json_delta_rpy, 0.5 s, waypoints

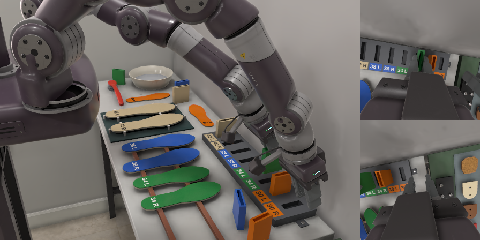R 533 -392 107, 35 -1 -94, 0 -100 1, 30. L 553 -222 122, 51 0 -86, 0 -100 0, 15. Base. Camera 75 -867 598, 30 84 -46, 94 -33 0

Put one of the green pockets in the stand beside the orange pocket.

{"right": {"position": {"x": 2.2, "y": -2.9, "z": -2.5}, "rotation": {"roll": 0.1, "pitch": 0.1, "yaw": 0.0}}, "left": {"position": {"x": 1.9, "y": -2.1, "z": -2.2}, "rotation": {"roll": 0.2, "pitch": 0.1, "yaw": 0.0}, "grip": 0.12}, "base": {"forward": -0.1, "left": 0.0, "turn_left": 0.0}}
